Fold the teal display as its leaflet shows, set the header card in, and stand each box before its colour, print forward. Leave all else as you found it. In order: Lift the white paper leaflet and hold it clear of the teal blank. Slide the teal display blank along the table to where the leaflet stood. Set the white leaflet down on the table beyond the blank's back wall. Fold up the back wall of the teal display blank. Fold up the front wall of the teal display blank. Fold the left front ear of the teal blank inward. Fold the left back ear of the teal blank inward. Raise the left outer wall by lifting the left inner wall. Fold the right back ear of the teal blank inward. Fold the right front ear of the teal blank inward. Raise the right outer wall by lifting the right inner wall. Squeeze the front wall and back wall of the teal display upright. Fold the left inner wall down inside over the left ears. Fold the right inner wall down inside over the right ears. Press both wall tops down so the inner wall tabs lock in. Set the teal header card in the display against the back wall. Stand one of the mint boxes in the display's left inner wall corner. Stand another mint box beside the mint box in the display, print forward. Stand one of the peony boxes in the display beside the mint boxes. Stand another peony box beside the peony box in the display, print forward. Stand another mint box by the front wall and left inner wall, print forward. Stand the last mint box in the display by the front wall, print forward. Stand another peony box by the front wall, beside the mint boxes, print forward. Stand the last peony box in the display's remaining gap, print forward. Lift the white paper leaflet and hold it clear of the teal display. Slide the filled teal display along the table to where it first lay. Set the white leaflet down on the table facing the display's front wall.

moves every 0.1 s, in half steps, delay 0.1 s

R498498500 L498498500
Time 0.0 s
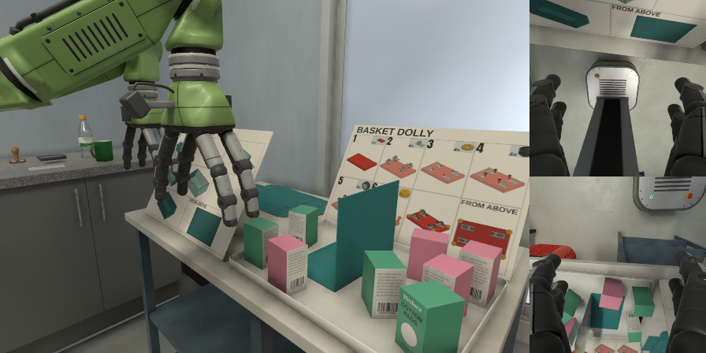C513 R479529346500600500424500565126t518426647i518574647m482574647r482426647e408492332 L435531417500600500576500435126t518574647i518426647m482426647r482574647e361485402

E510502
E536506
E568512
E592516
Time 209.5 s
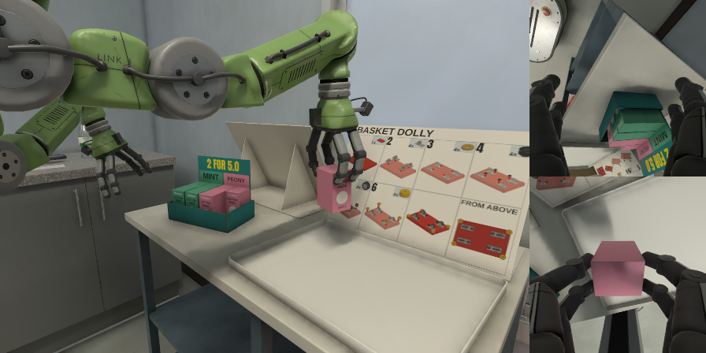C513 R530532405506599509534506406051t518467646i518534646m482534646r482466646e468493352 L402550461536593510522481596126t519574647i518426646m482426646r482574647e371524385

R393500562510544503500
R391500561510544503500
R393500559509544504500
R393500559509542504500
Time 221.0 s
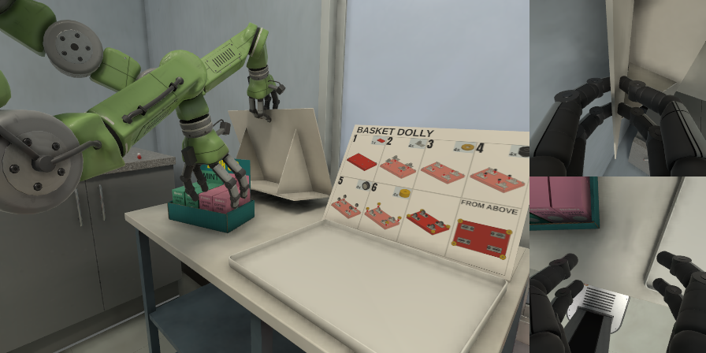C513 R474545408517594530587500451095t518444647i518555647m482555647r482445647e438511321 L500506509513582556435549442000t519506646i518494646m482493646r482505646e433489437

Rt500485500i500516500m500516500r500484500 L465494533
Rt500487500i500515499m500515499r500485499 L452494547
L442494557
Rt500494499 L435494563
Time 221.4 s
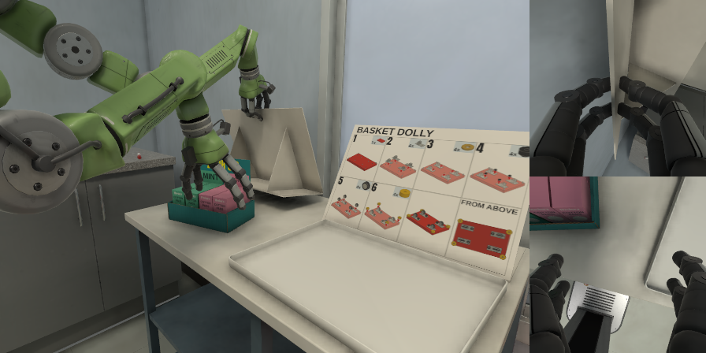C513 R474545408517594530587500451126t518427647i518574646m482574646r482426646e438511321 L491506519513582555435549442000t519506646i518494646m482493646r482505646e428490442

Rt500498499 L429492567
L427490570
L427492570500502500500
L427492567500504500500
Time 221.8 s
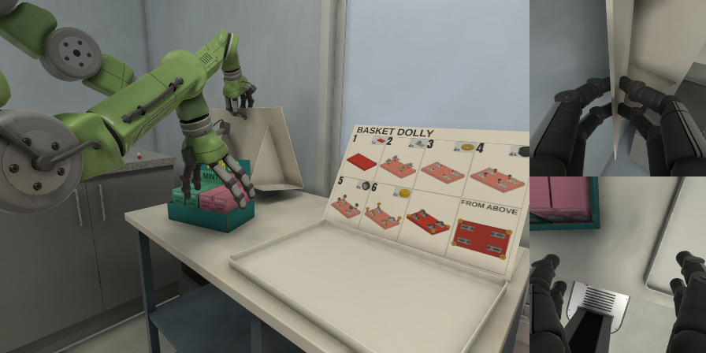C513 R474545409517594530587500451126t518425646i518575646m482575646r482425646e438511321 L475505535513582555434549443000t519506646i518494646m482493646r482505646e420490450

L425492566500504500500
L425492563500506500500
L421492561502510501500t500479487i500529483r500470481
L418492556502516501500
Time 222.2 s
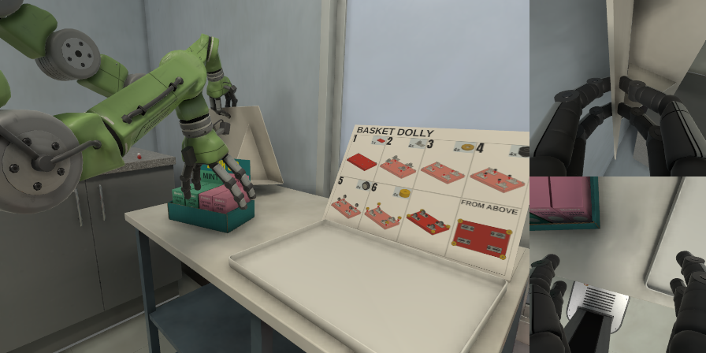C513 R474545409517594530587500451126t518425646i518575646m482575646r482425646e438511321 L459504550516583554431548446000t519506646i518494646m482493646r482505646e411488459

L414492551499522502500
L418492536499526502500
L426492519499530502500
L439494504499532502500
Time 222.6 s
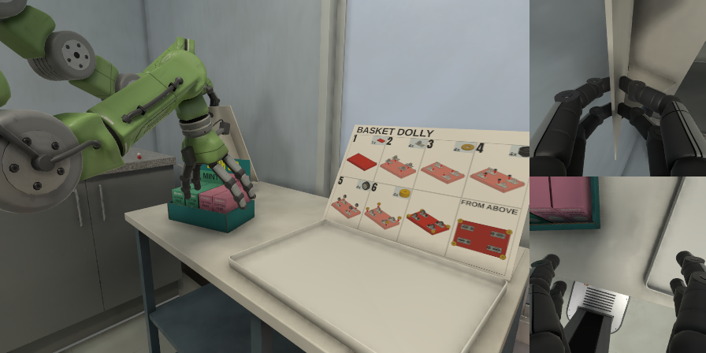C513 R474545409517594530587500451126t518425646i518575646m482575646r482425646e438511321 L441503559525584549421547460000t519506646i518494646m482493646r482505646e400488465

L449494494499534502500
L456494489499534504500
L461494485499534504500
L463496482499534502500
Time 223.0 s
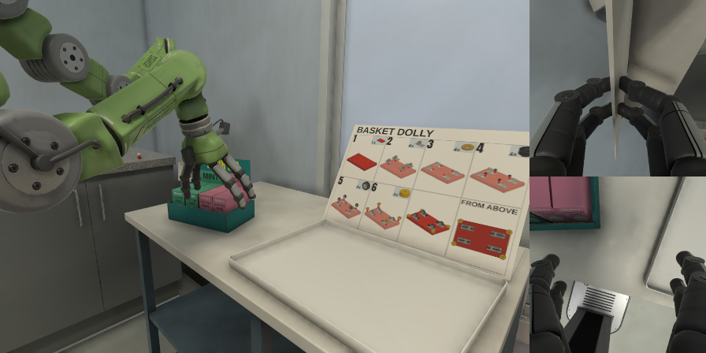C513 R474545409517594530587500451126t518425646i518575646m482575646r482425646e438511321 L431503557534585540412544481000t519506646i518494646m482493646r482505646e392488467

R498500499 L466496479499534502500
R487504508 L467494478500532503500
R471510518 L469494474500532503500
R458516529 L473496472500534503500
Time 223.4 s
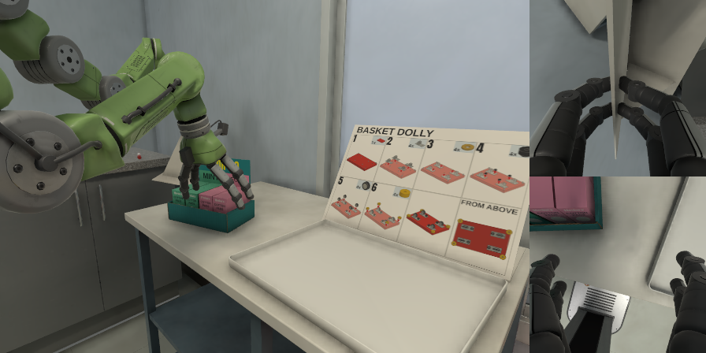C513 R471547411517594530587500451126t518425646i518575646m482575646r482425646e438511322 L424503553542586531410543504000t519506645i518493646m482493646r482505646e385489468

R448518536 L476496472499534504500
R445520539 L478496469498534503500
R444520541 L481496466499534502500
R445522539 L486498462500534503500
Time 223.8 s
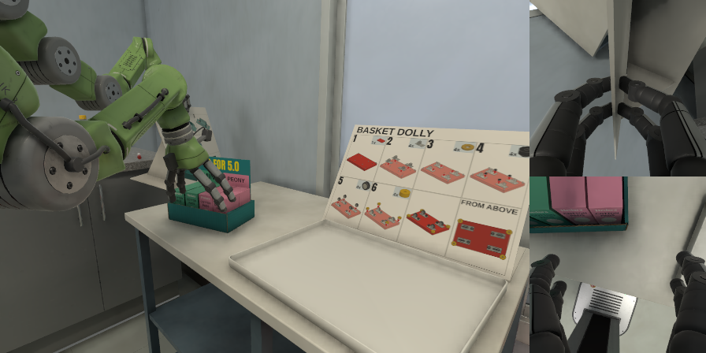C513 R459551420517594530587499451126t518425646i518575646m482575646r482425646e440513327 L420503546546587519413541527000t519506645i518493646m482493646r482505646e382488469

R449524537 L490498457500532503500
R458530533e500502517 L496496452500532503500e498508499
R466536529e498508529 L501496448500534503500e501504496
R476536522 L508496453500530503500
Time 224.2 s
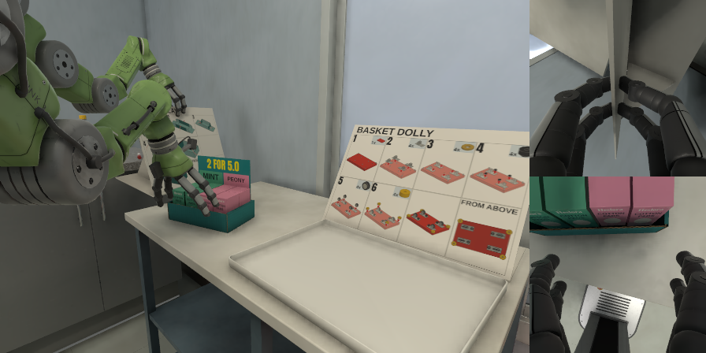C513 R449558428517594529587499451126t518425646i518575646m482575646r482425646e439515334 L418503537548587508421539548000t519506645i518493646m482493646r482505646e381490467

R487534518 L511498456500524503500
R490538513 L511498456499522502500
R492540514 L511496458500520500500
R495540514500500500500 L511494466500514500500
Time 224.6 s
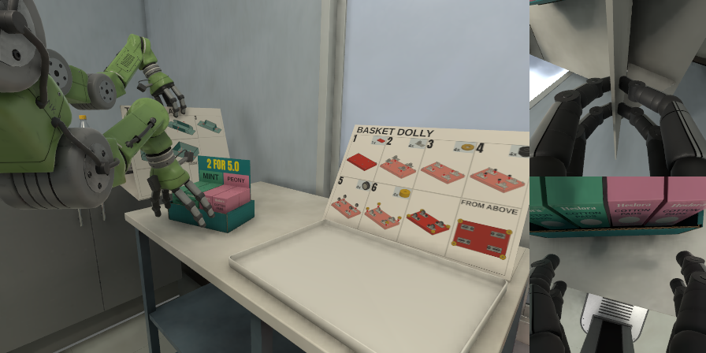C513 R447567433517594530587500451126t518425646i518575646m482575646r482425646e439517337 L421504528547588500430537561000t519506645i518493646m482493646r482505646e381487461

R496536512 L508496476500508500500
R497526508 L504496488500506500500
L502496494
hold
